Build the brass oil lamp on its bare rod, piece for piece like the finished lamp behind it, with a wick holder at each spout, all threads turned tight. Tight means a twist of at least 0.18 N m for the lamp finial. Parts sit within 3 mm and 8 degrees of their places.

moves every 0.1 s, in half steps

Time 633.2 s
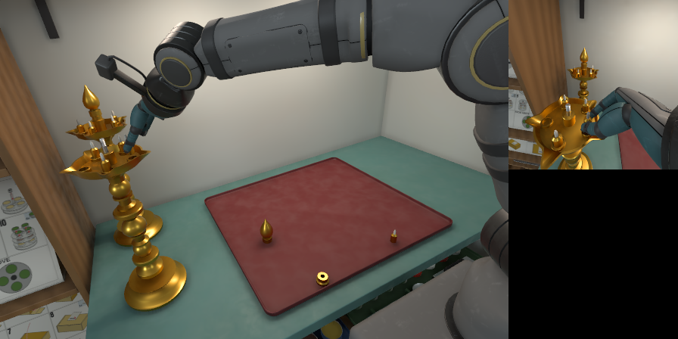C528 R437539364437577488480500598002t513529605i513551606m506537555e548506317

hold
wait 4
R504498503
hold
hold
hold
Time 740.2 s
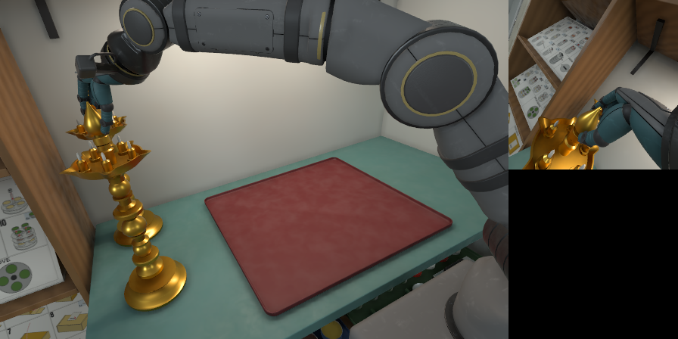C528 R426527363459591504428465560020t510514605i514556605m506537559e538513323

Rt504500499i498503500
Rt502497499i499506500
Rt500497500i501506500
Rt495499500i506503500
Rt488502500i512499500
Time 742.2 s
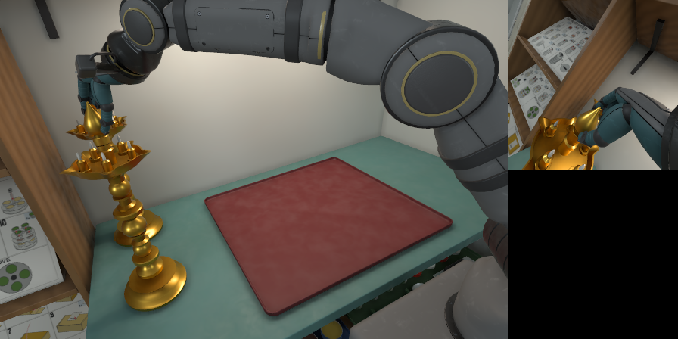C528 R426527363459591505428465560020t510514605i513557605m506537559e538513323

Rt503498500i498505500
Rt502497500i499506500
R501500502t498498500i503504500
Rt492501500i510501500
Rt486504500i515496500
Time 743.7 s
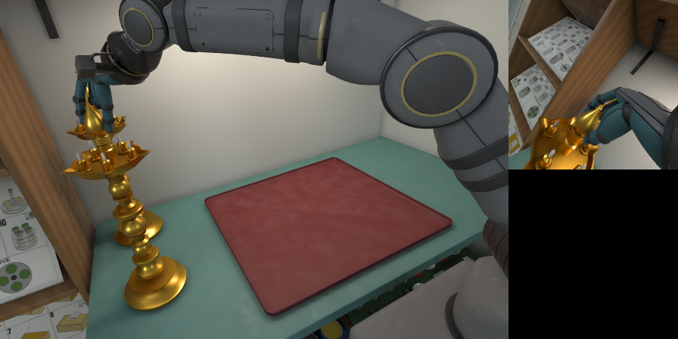C528 R426527363460591504428465560015t502518605i523554606m506537559e538513323

Rt514512497i493490496
Rt513514497i494489496
Rt511515497i495489497
Rt510516497
Rt504499500i497504500
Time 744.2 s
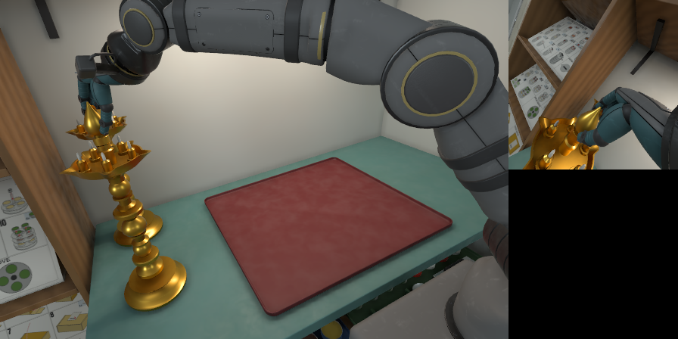C528 R426527363459591505428465560020t511514605i513557606m506537559e538513323

Rt502497499i498507500
Rt500497499i501506500
Rt494499500i507503500
Rt487503500i513498500
Rt484507500i515494500
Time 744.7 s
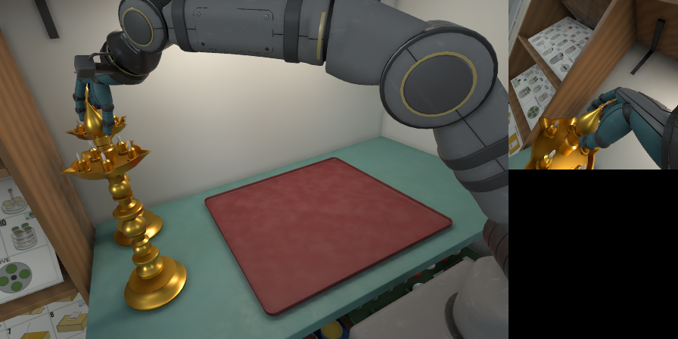C528 R426527363459591504428465560024t503513605i522561606m506537559e538513323

Rt489508500i510493500
Rt498510500i503491499
Rt506513500i495487498
Rt510515499i492486496
Rt512510500
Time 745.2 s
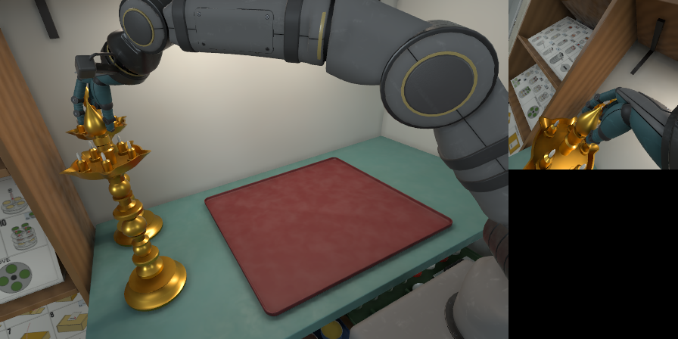C528 R426527363459591504428465560010t497521605i527551605m506537559e538513323

Ri494491497
Rt512510499i493491496
Rt513511498i493491496
Rt513511498i492491496
Rt513512497
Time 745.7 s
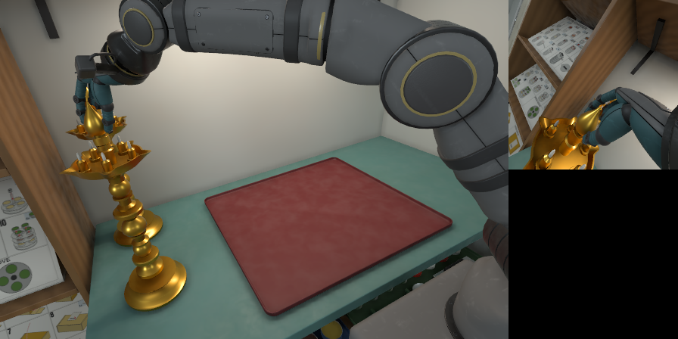C528 R426527363460591504428465560017t503516605i520555605m506537559e538513323

Rt513514497i494490496
Rt512515497i495489497
hold
Rt505500500i497503500
Rt503497499i499506500
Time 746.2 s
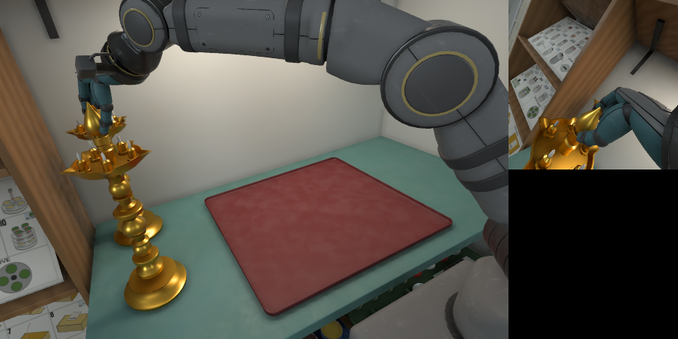C528 R426527363459591505428465560021t511513605i513558605m506537559e538513323

Rt501497499
Rt496499500i504504500
Rt489502500i510500500
Rt485505500i515495500
Rt486507500i513493500
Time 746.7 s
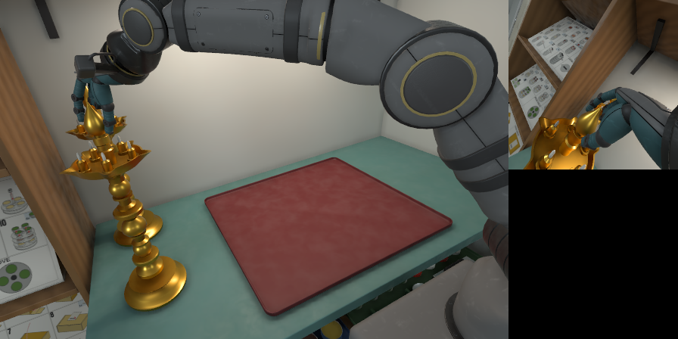C528 R426527363459591504428465560022t500514605i525560606m506537559e538513323

Rt494509500i506492499
Rt503512500i497489498
Rt510515499i493486497
Rt512511500i493489497
hold
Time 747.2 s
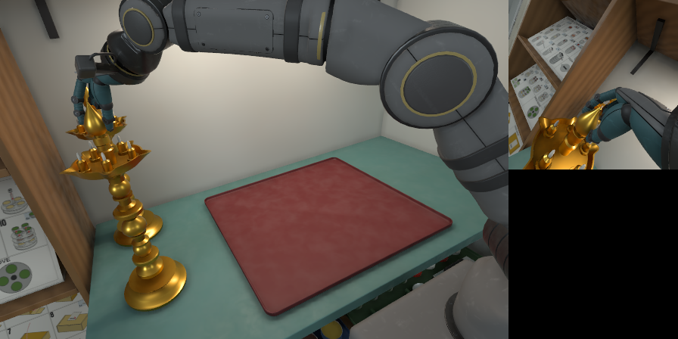C528 R426527363459591504428465560010t498522605i526551605m506537559e538513323

Rt511508500
Rt512509499i493491497
Rt513510498i492491496
Rt514511497i492491496
Rt514512497i494490496
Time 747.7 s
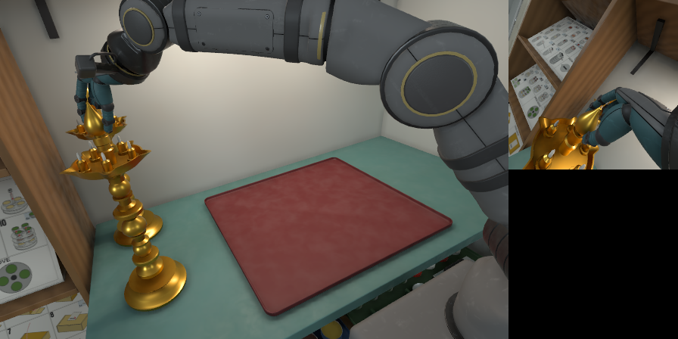C528 R426527363459591504428465560017t504516604i519555605m506537559e538513323

Rt513514497i495489496
Rt511515497
Rt506501500i496502500
Rt504499500i498505500
Rt503497500i499506500
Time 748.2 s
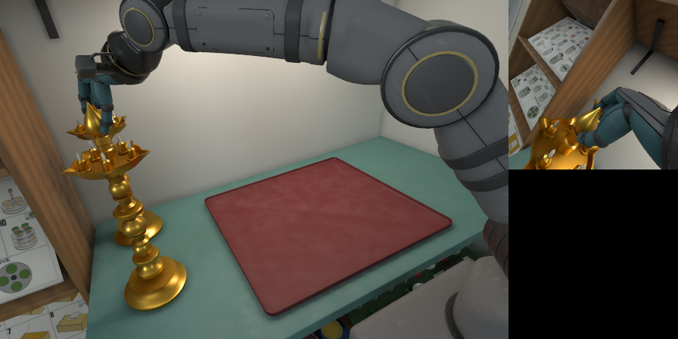C528 R426527363459591504428465560023t511513605i513559605m506537559e538513323

Rt500498500i502505500
Rt493500500i508501500
Rt486504500i513497500
Rt484507500i514493500
Rt490508500i509493500
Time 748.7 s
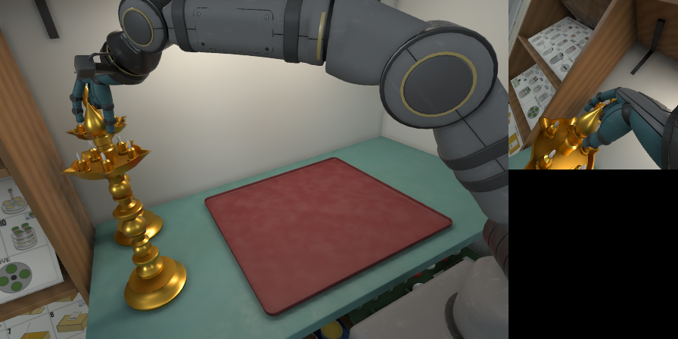C528 R426527363459591504428465560019t497515605i528558605m506537559e538513323

Rt500511500i501490499
Rt508514500i494487498
Rt510515499i492486497
Rt511509500i494491497
Rt512509499
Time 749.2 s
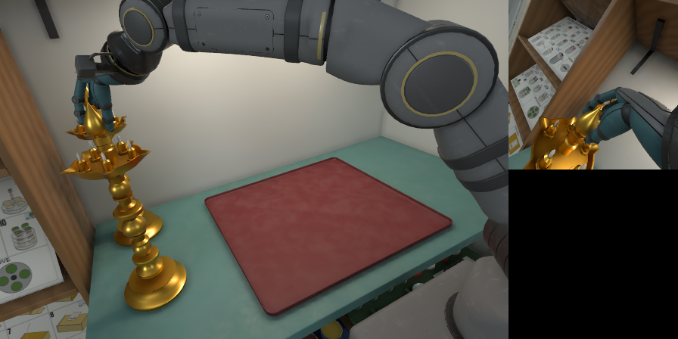C528 R426527363459591504428465560011t498520605i526552605m506537559e538513323

Rt513510499i494491496
Rt513511498i493491496
Rt513511498i492491496
Rt513512497i492491496
Rt513514497
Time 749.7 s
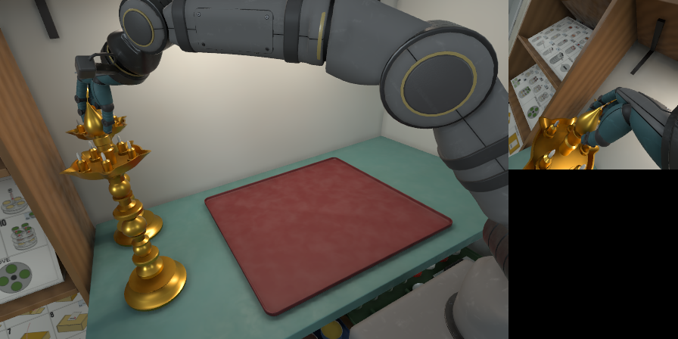C528 R426527363459591504428465560018t505515605i518555605m506537559e538513323

Rt512515497i495489497
hold
Rt504500499i497504500
Rt502497499i499506500
Rt501497500i501506500
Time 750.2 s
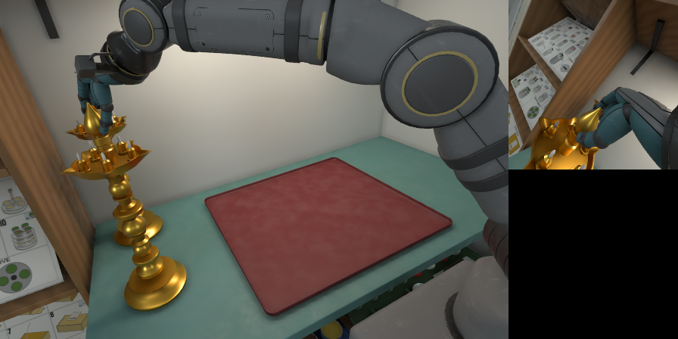C528 R426527363459591504428465560024t512512604i512560605m506537559e538513323

Rt495499500i506503500
Rt489502500i512499500
Rt485506500i515495500
Rt487508500i511493500
Rt495510500i504491499
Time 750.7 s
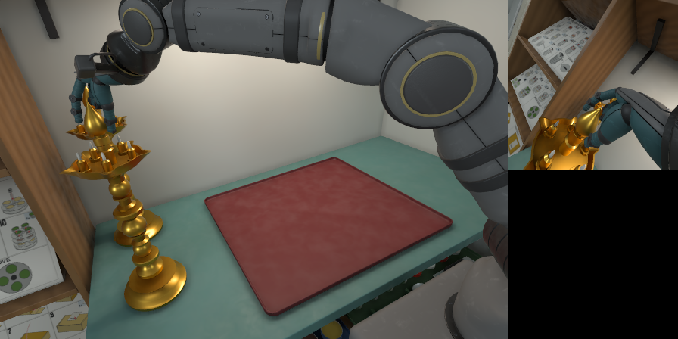C528 R426527363459591504428465560018t496517605i529557605m506537559e538513323

Rt504513500i496488498
Rt510515499i492486497
Rt512510500i493490497
Rt512509500
Rt513510500i494491497
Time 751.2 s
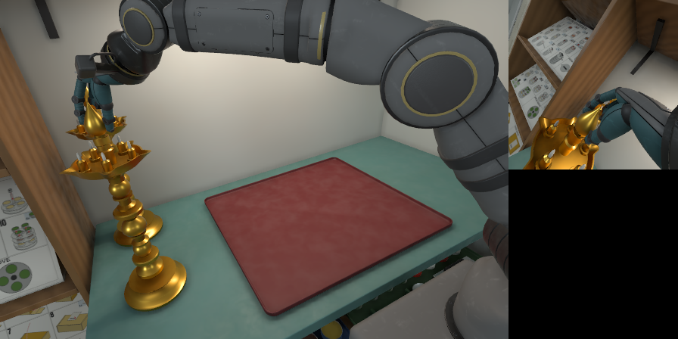C528 R426527363459591504428465560013t499519605i525552605m506537559e538513323

R501500502t513511498i494491496
Rt513511498i493491496
Rt514512497i493491496
Rt513513497i493490496
Rt512515497i494489496
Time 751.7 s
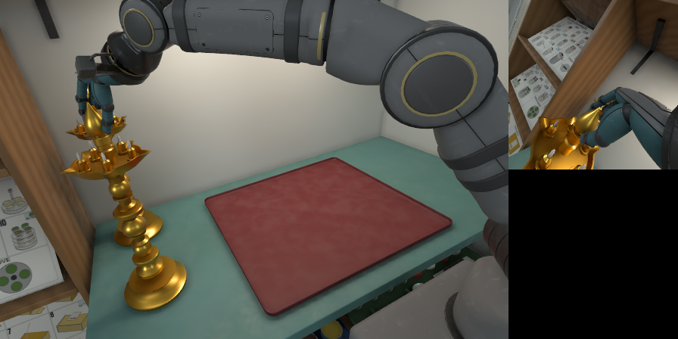C528 R426527363459591504428465560019t507515605i517556605m506537559e538513323

Rt511516497i496489497
Rt505501500i497503500
Rt503498499i499506500
Rt502497499i500506500
Rt497498500i503504500
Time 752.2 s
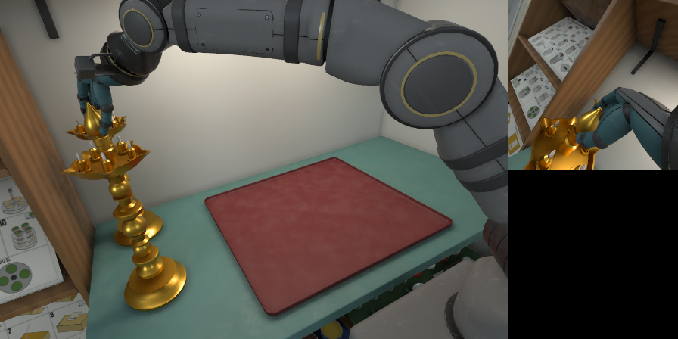C528 R426527363459591504428465560025t512512604i513562605m506537559e538513323

Rt490501500i509500500
Rt485505500i514496500
Rt486507500i514494500
Rt493508500i508493500
Rt501511500i499490499
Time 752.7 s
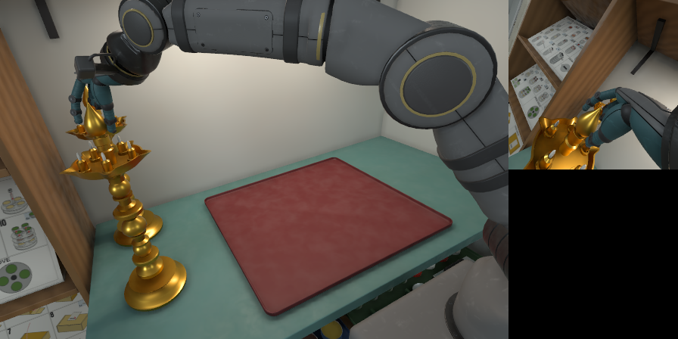C528 R426527363459591504428465560015t496518605i529556605m506537559e538513323

Rt508514499i493486497
Rt510515499i492486496
Rt512510500i494491497
Ri494491497
Rt513510499i494491497
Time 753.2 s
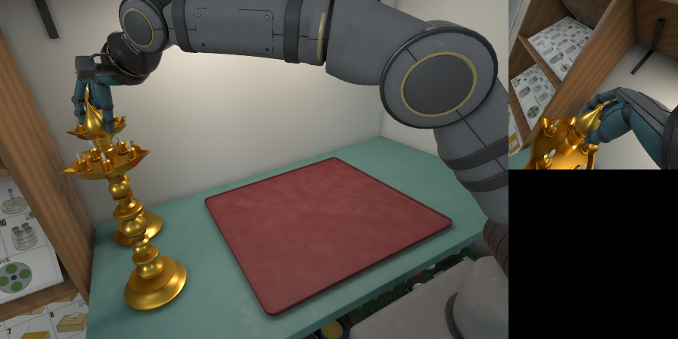C528 R426527363459591504428465560013t499519605i525552605m506537559e538513323

Rt513511498i493491496
Rt514512498i493491496
Rt514513497i493491496
Rt513514497i494490496
Rt512515497i495489497
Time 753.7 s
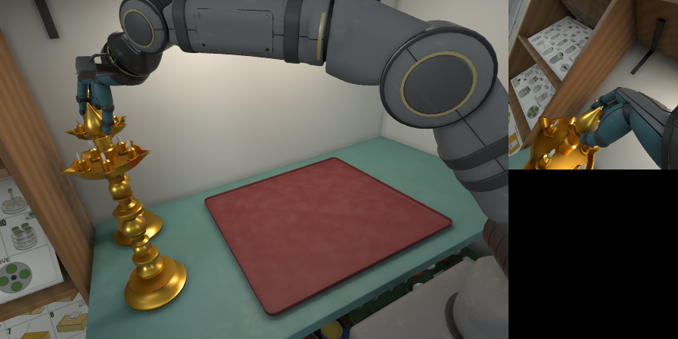C528 R426527363459591504428465560019t508515605i516556605m506537559e538513323

hold
Rt504500500i497504501
Rt503497499i499507500
Rt500497500i501506500
Rt494500500i507503500
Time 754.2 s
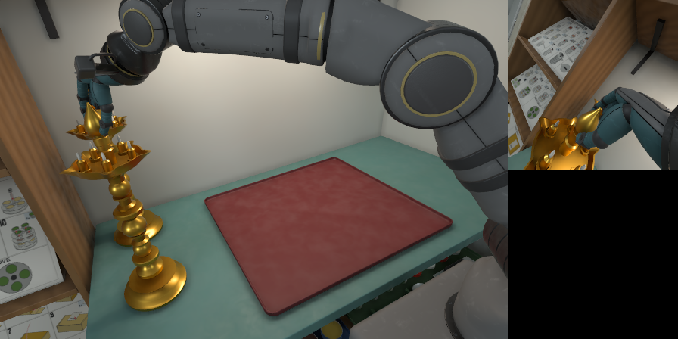C528 R426527363459591504428465560026t511511605i513562605m506537559e538513323

Rt488503500i513498500
Rt485507500i515494500
Rt489508500i510493500
Rt497510500i502491499
Rt506513500i495488498
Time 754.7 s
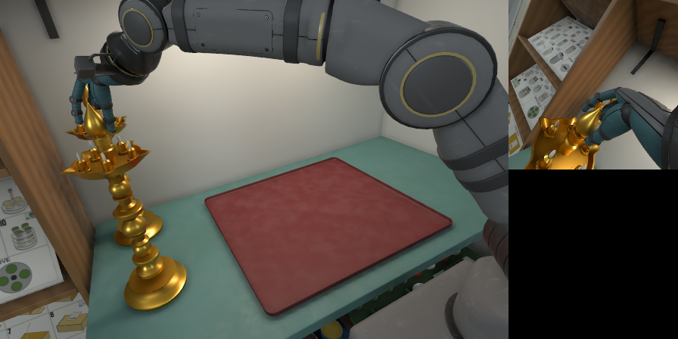C528 R426527363460591504428465560013t496520605i528553605m506537559e538513323

Rt510515499i492486496
Rt512510500i494490497
Ri494491497
Rt513510499i494491497
Rt513511498i493491496
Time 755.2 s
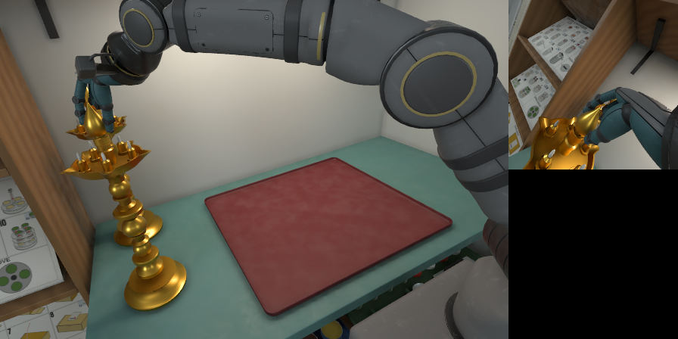C528 R426527363459591504428465560014t500518605i524552605m506537559e538513323

Rt513512498i493491496
Rt513513497i493491496
Rt513514497i494490496
Rt512515497i495489497
Rt511516497
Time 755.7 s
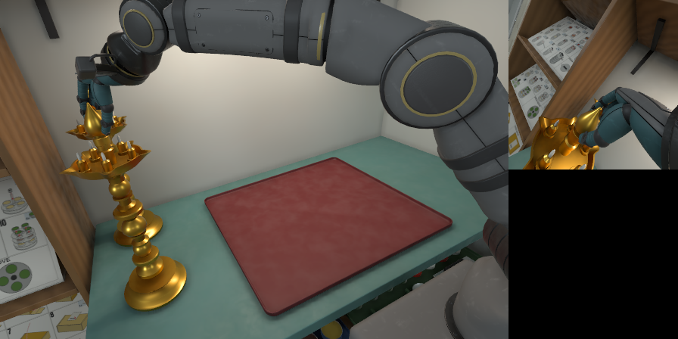C528 R426527363459591504428465560020t509514605i515556605m506537559e538513323

Rt505501500i497503500
Rt503498500i498506500
Rt502497500i499507500
Rt497499499i504504500
Rt490502500i511500500
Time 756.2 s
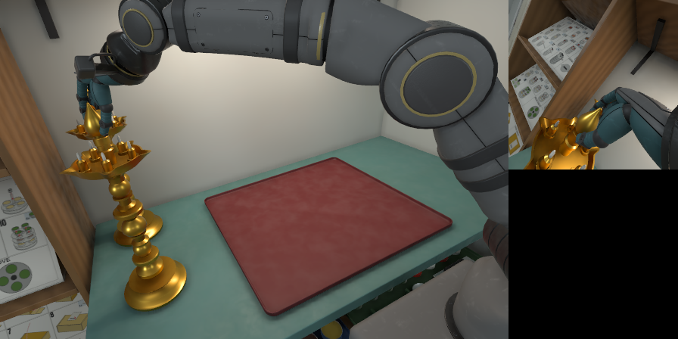C528 R426527363459591504428465560026t512511605i514562605m506537559e538513323

Rt485505500i515495500
Rt486507500i513493500
Rt494509500i506492500
Rt503512499i497489498
Rt509515499i492486496
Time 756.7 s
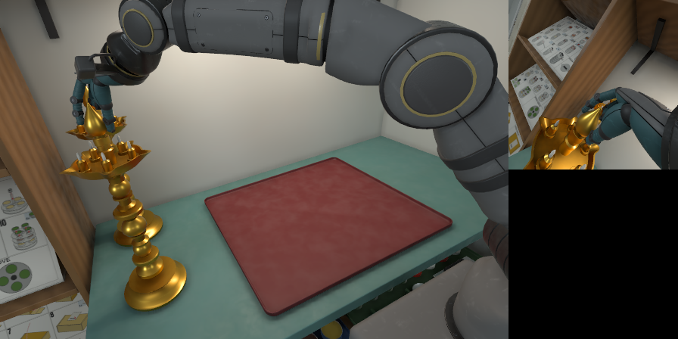C528 R426527363460591504428465560010t497521605i527552605m506537559e538513323

Rt512511500i493489497
hold
Rt512509500i494491497
Rt512510498i493491496
Rt513511498i492491496
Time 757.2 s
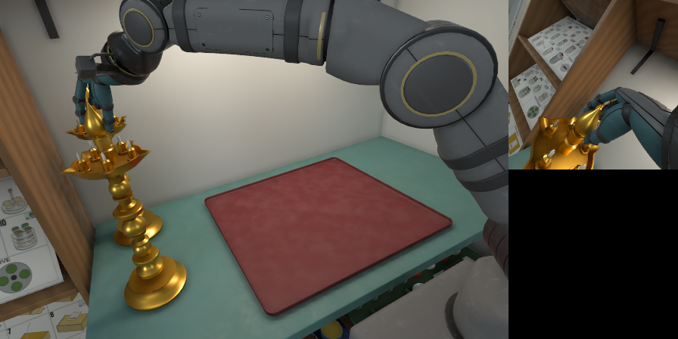C528 R426527363459591504428465560014t500518605i523553605m506537559e538513323

Rt514512498i493491496
Rt514513497i494490496
Rt513514497i495489496
Ri496489497
Rt506501500i496502500
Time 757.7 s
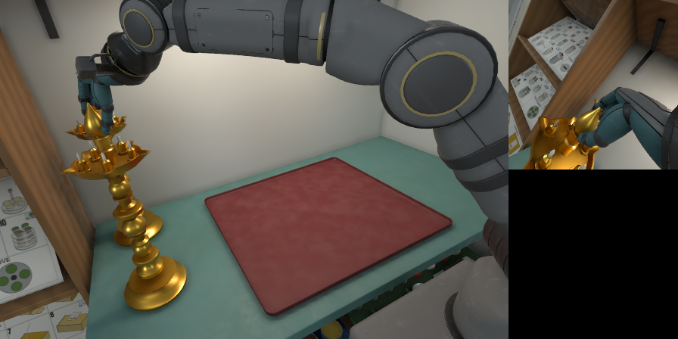C528 R426527363459591504428465560020t509514605i513556605m506537559e538513323

Rt504499499i498505500
Rt503497499i499507500
Rt499498500i502505500
Rt492500500i508501500
Rt486504500i514497500
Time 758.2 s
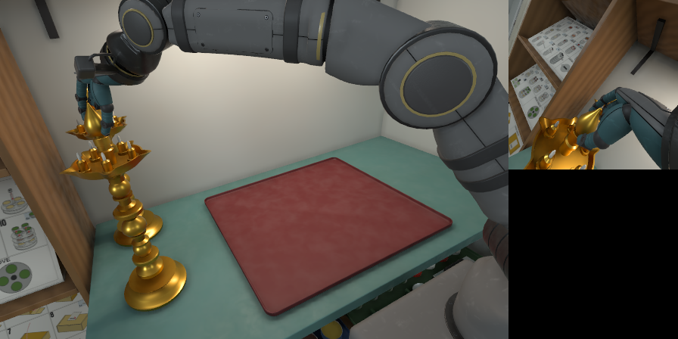C528 R426527363459591504428465560026t507511604i518562605m506537559e538513323

Rt485507500i515493500
Rt491508500i509493500
Rt500511500i501490499
Rt508514500i494487498
Rt510515499i492486496
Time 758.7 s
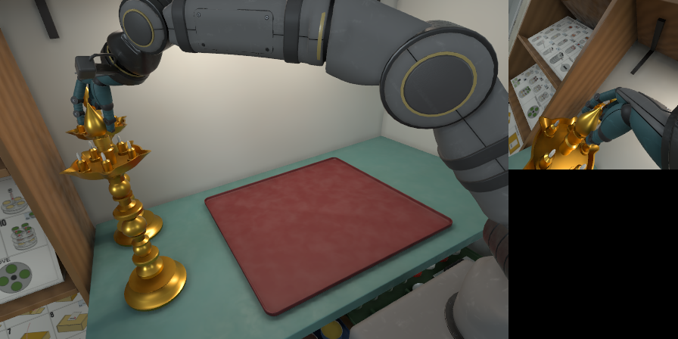C528 R426527363460591504428465560011t497520605i527551605m506537559e538513323

Rt512510500i494491497
Ri494491497
Rt513510499i494492496
Rt513511498i493492496
Rt513512498i492491496
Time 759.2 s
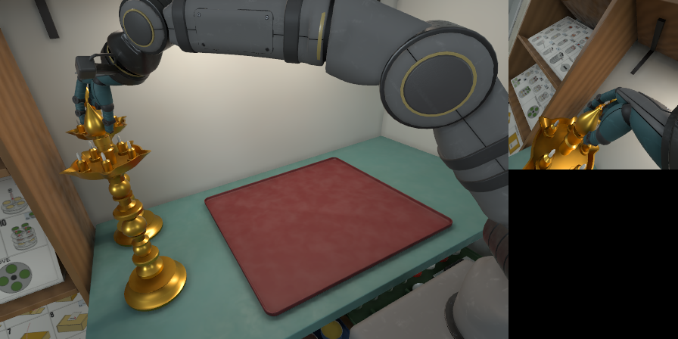C528 R426527363460591504428465560015t502517605i522554605m506537559e538513323

Rt514513497i493491496
Rt513514497i494490496
Rt512515497i496489497
Ri497489497
Rt504500500i497504501
